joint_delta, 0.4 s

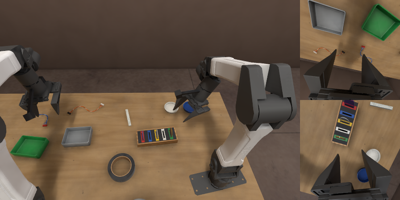R joints -7 2 115 67 66 58, 306 -227 97, -2 41 -91, 92 37 14, 64. L joints 1 19 81 74 90 -3, 398 296 127, 11 -1 -99, 7 100 0, 75. Camera -82 -16 645, 66 -14 -74, -21 -98 0

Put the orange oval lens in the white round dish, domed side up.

R491412622444445651496
